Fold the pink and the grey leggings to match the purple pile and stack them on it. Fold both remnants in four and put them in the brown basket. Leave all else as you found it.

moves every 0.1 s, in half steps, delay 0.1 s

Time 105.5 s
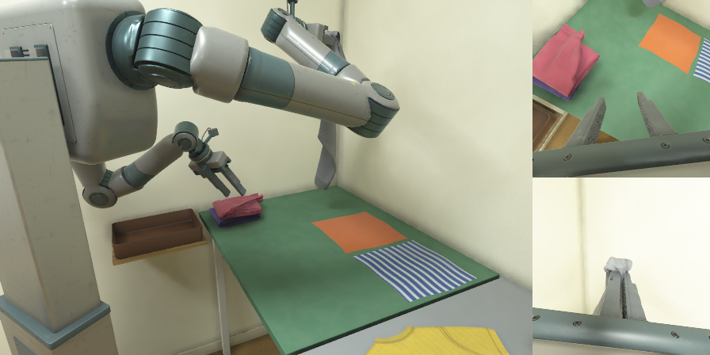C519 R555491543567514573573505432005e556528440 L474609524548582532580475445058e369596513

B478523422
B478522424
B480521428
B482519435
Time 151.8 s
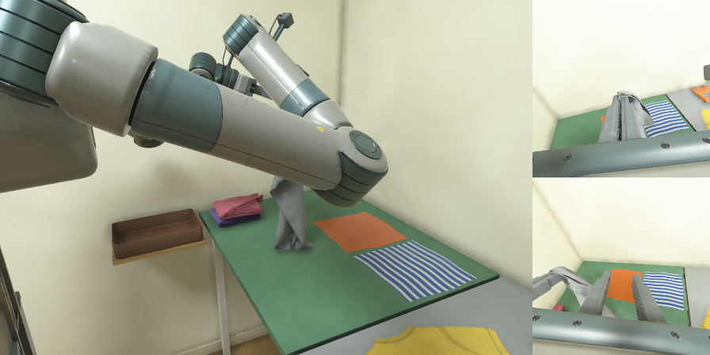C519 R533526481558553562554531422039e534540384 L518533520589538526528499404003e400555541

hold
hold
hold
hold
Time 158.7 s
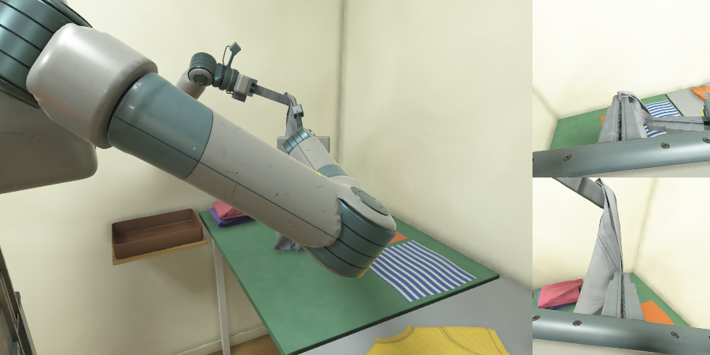C519 R528562508510522597600499490003e530554358 L518533520589538526528499404003e400555541

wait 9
R501494496496498495500 L498496496
R507488490491496489500 L499492494
R516480484484494481500 L499490492
R522474479478492475500e556392500 L499486487
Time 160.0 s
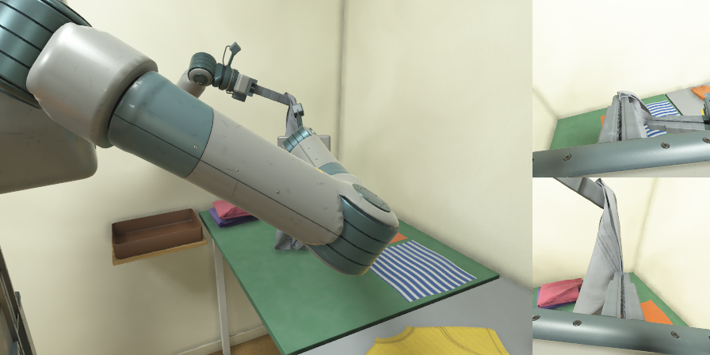C519 R529561507509524597600496491003e533549357 L518532520589538526528499404003e400555541

R527470475475492470500e559376500 L499486484
R528468473473492469500 L498484482
R530468472472490466500 L498484479
R527468472471490468500 L498484479
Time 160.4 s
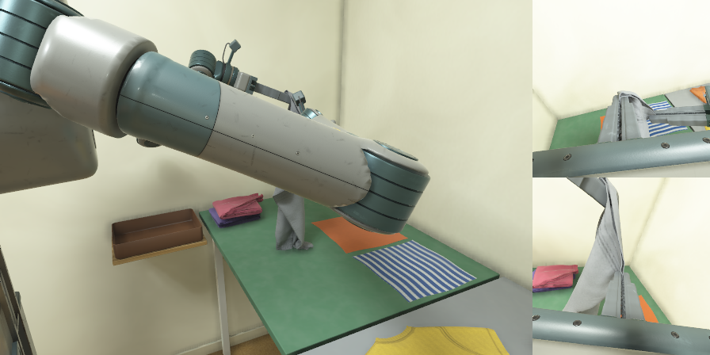C519 R533557504510534593598480497003e541531357 L518530518589538526528499404003e403554541

R527466472471490468500 L497484476
R528466471471492468500 L497484476
R526464470472492466500 L498484474
R526464470472490466500 L498484474
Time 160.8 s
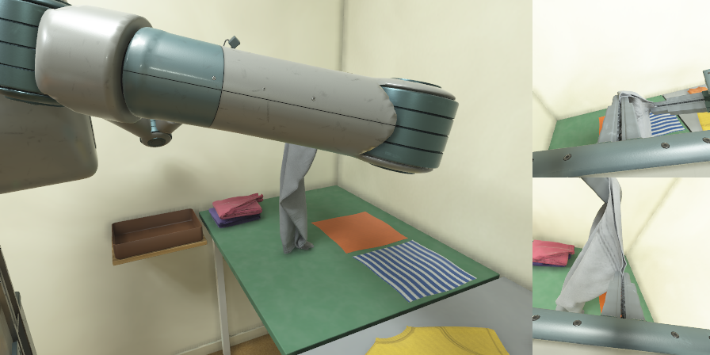C519 R538552500513546588593463506003e546513357 L518528514589538526528499404003e406554540

R523462470472490466500 L498484472500502500500
R523462470474488467500 L498484472
R523460470476486468500 L496484471
R522460472479482468500 L496484468500502500500
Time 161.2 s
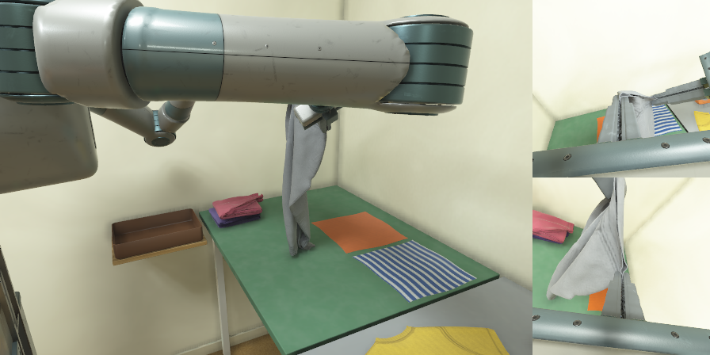C519 R542546495517555582584449517003e547497357 L518526510589538525527499404003e410553538

R522458472479480468500e496398499 L496482463500504500500
R521458471479478468500e493402495 L498482462
R522456469479478468500 L497482459498504499500
R521456471479478468500 L495482458
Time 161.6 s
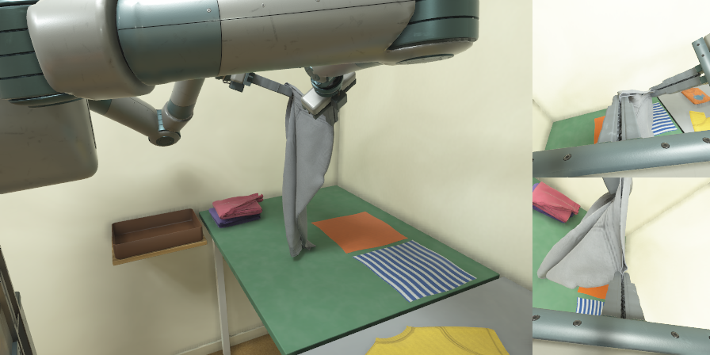C519 R546540491518561577572438532003e546482356 L518524505589538524526499403003e415552537

R522456469480478469500 L493482454498504499500e532492486
R520456468480478469500 L494482452e536490486
R520456468480478469500 L495482448
R519456467479478468500 L495482448500504500500
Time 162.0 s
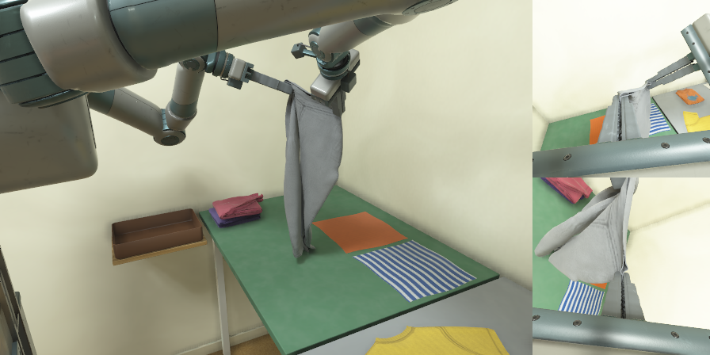C519 R549534486520565573556431546003e544471354 L518521498590538522525498403003e421551534

R519458467479478468500 L496484443
R515458464479478468500 L496482443498504499500
R515460462480476469500 L495482441497504500500
R515458457480476469500 L496482436496506499500
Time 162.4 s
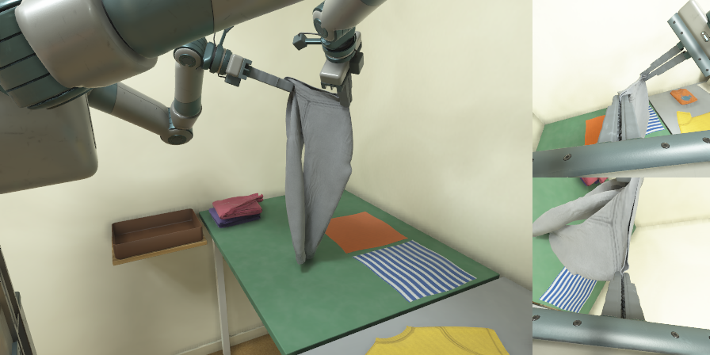C519 R553527481523570568537429560003e542462351 L518519490590538521523498403003e428550530

R515458454482476470500 L496482429496506499500
R514458452483476469500e482460473 L497482424497508498500
R516458450483474469500 L497482420497508498500
R515458447483474469500 L498482416496508499500
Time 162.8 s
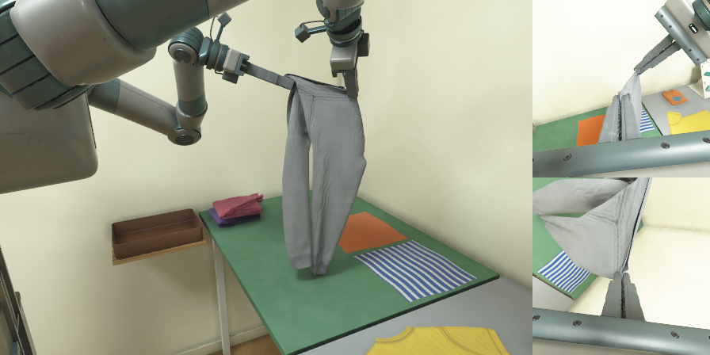C519 R555521474526572565517431570003e539455346 L518517479591538517520496402003e437549524

R512462448482474470500 L499484411496506499500
R512466448483476469500 L500484410496506499500e560488442
R511472449481476467500 L501486408496506499500e556488441
R510478451483476469500 L503490409497508498500
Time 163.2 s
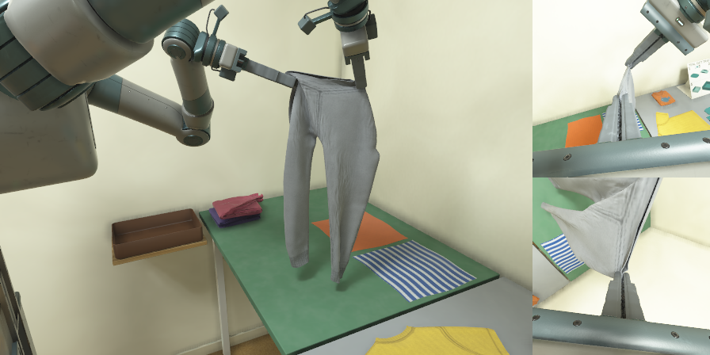C519 R558516466529573562496436577003e536452339 L518515465592538513517494402003e447547514

R508486454483478471500 L503492409495508497500
R507492456486480475500 L504496410495506497500
R505496457486484478500 L507496410495506497500
R505498457486486478500 L510498409494506498500
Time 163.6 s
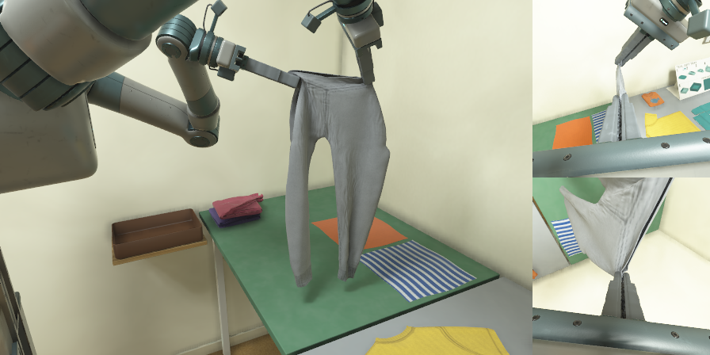C519 R560514459533573560477445580003e535451334 L520514451592537509514491401003e454547504

R503498461487486481500 L510496412494504498500e535500439
R501498467488488482500 L510498419495504497500
R500498473490490486500 L507496434495504497500
R498498482494492488500 L504496449
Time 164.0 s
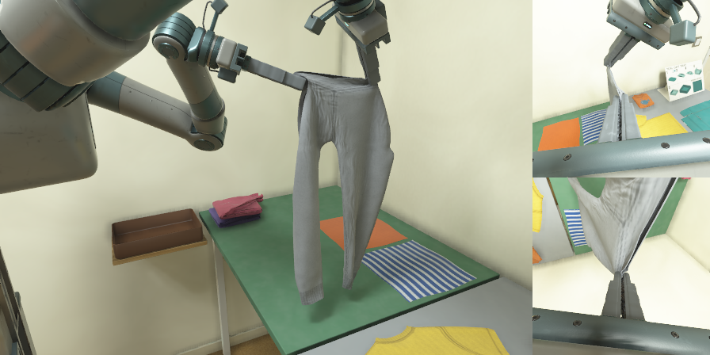C519 R561514452536574557466453582003e533450329 L523514438593537507512489401003e459547494

R498498489 L501496467
hold
hold
hold
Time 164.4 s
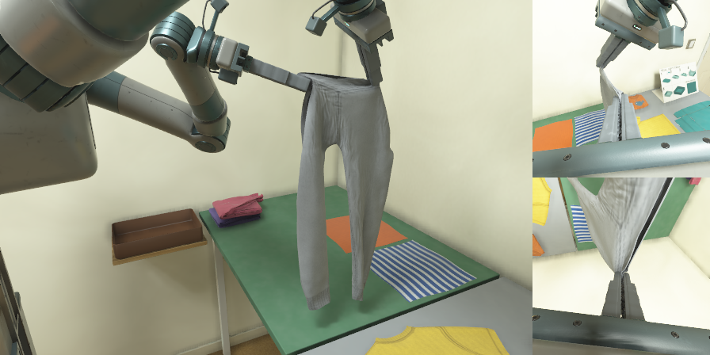C519 R561514450537574557462456582003e533451328 L524514432593536505511487401003e461546490

hold
hold
hold
hold
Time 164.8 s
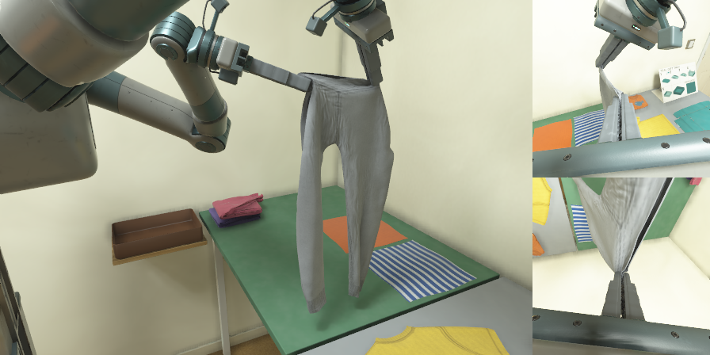C519 R561514450537574557462456582003e533451328 L524514432593536505511487401003e461546490

hold
hold
hold
hold
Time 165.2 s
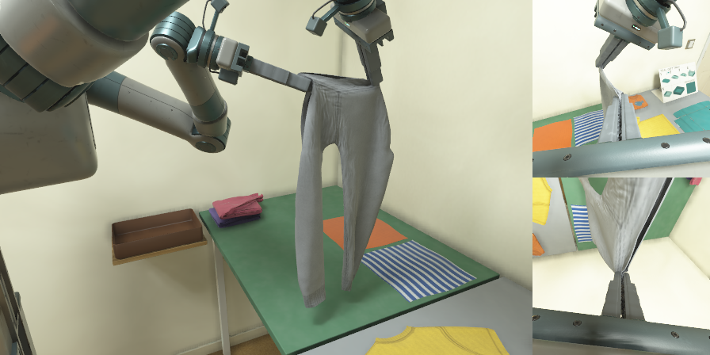C519 R561514450537574557462456582003e533451328 L524514432593536505511487401003e461546490

hold
hold
hold
hold
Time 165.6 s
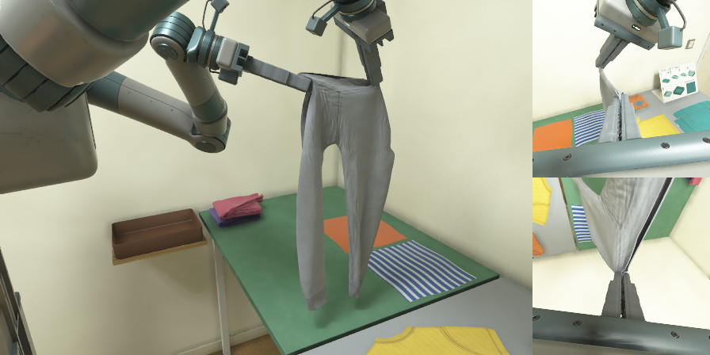C519 R561514450537574557462456582003e533451328 L524514432593536505511487401003e461546490

hold
hold
hold
hold
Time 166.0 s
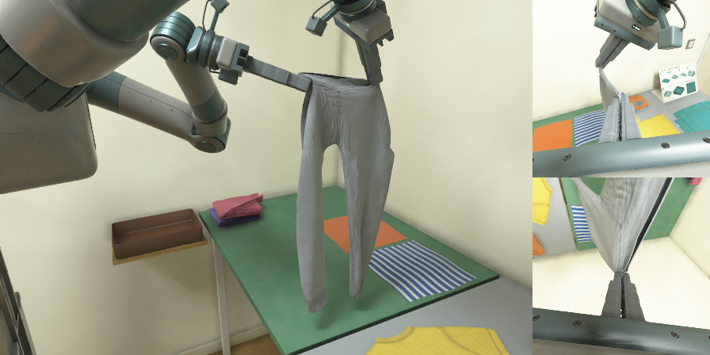C519 R561514450537574557462456582003e533451328 L524514432593536505511487401003e461546490

hold
hold
hold
hold
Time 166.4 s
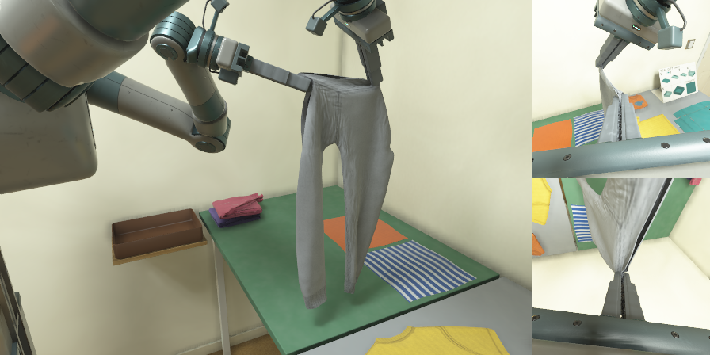C519 R561514450537574557462456582003e533451328 L524514432593536505511487401003e461546490

hold
hold
hold
hold
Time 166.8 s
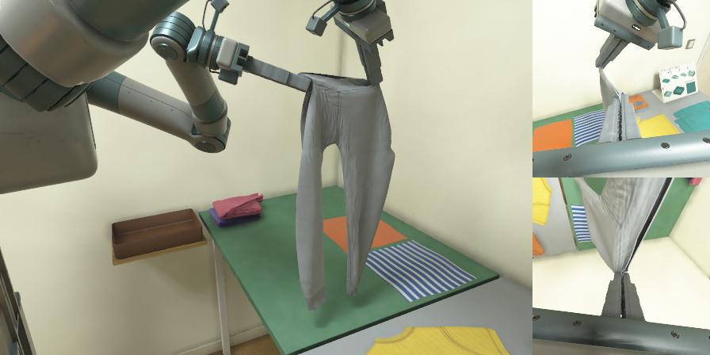C519 R561514450537574557462456582003e533451328 L524514432593536505511487401003e461546490

hold
hold
hold
hold
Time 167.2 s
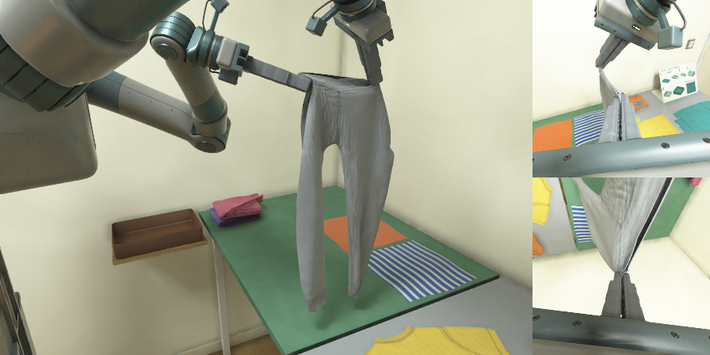C519 R561514450537574557462456582003e533451328 L524514432593536505511487401003e461546490

hold
hold
hold
hold
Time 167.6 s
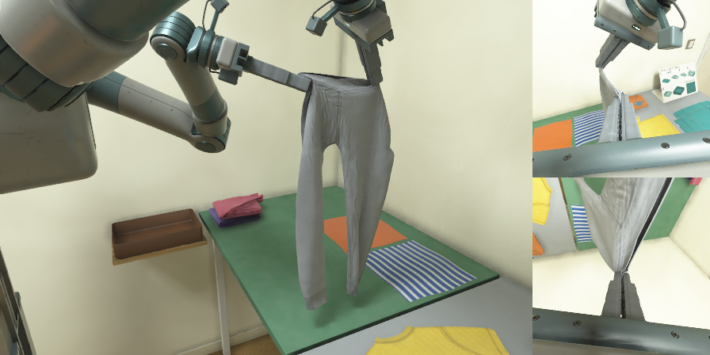C519 R561514450537574557462456582003e533451328 L524514432593536505511487401003e461546490

hold
hold
hold
hold
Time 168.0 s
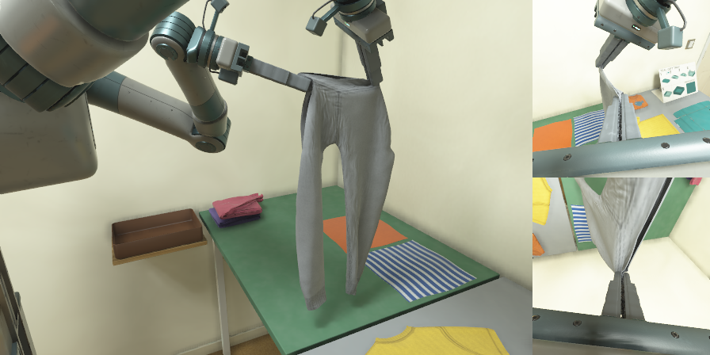C519 R561514450537574557462456582003e533451328 L524514432593536505511487401003e461546490

hold
hold
hold
hold
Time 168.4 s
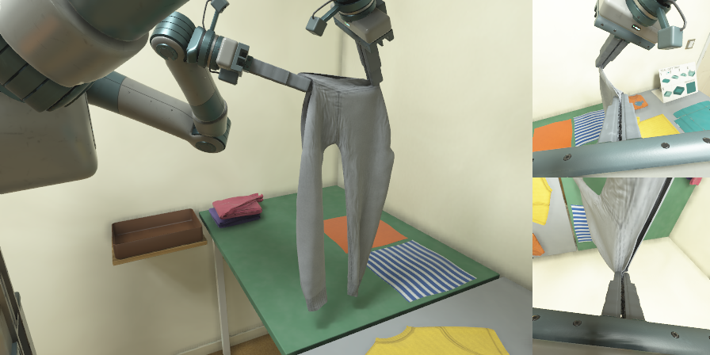C519 R561514450537574557462456582003e533451328 L524514432593536505511487401003e461546490

hold
hold
hold
hold
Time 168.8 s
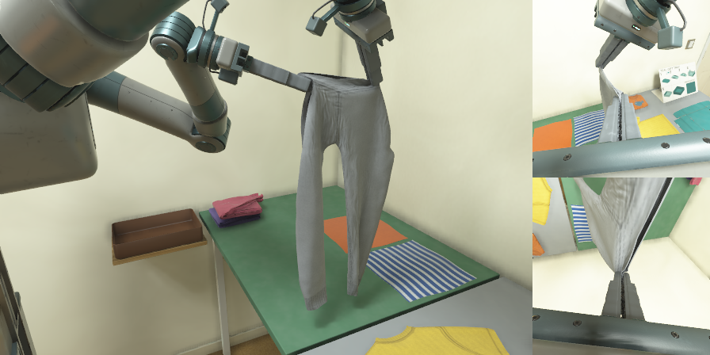C519 R561514450537574557462456582003e533451328 L524514432593536505511487401003e461546490

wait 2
L493498503498500503500
L493498503494500508500
L494496501490502518500e513476499
L494496501488502524500e524424539
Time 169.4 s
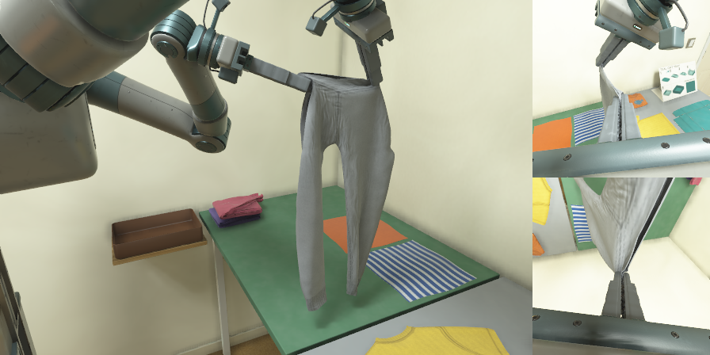C519 R561514450537574557462456582003e533451328 L524514432592540504511485402003e461546489

Re500496507 L496496502487500530500e527402553
L494498505485500531500e523400555
L494498505484500533500e517418539
L493496503483500532500e512434528
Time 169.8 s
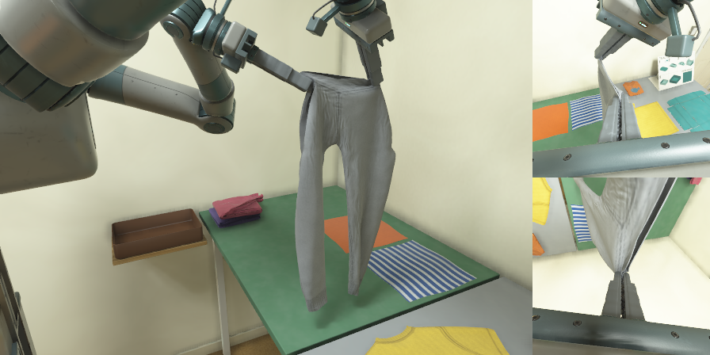C519 R561514450537574557462456582003e533450328 L524514432584554501514480403003e466531496

L493496503483500532500e509444521
L494496501484500533500e509454516
L494496501484502533500e506456516
L494496501484502533500e505454518
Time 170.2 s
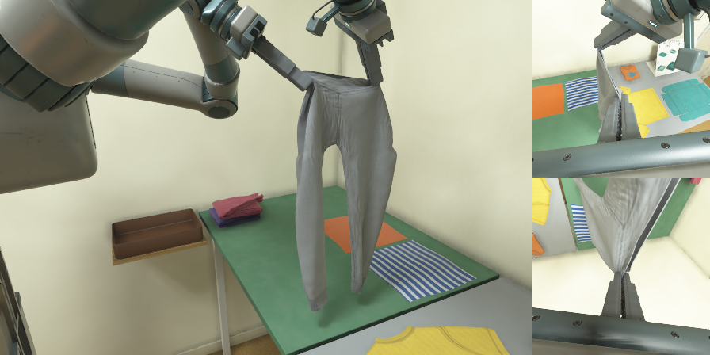C519 R561514450537573557462456582003e533450328 L524514432573568496518475405003e467523499

L496496502483500532500e500452527
L496496502483500532500e499448529
L496496502483500532500e498448528
L494496501484500530500e495446531
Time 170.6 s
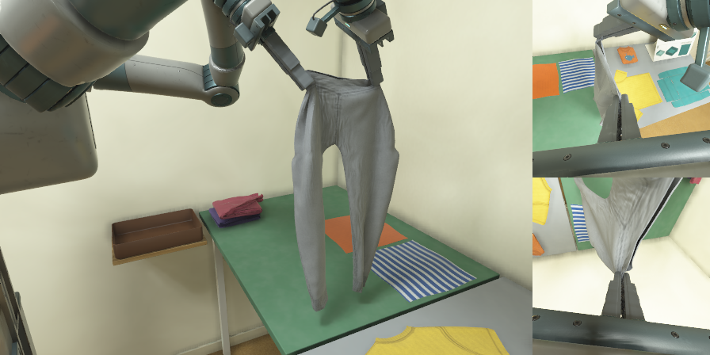C519 R561514450537573557462456582003e533450328 L524514433560579489523470407003e468514503

L494498501485500528500e494446530
L494498501486500527500e493448527
L496496502488500524500e493456524
L496496502490500518500
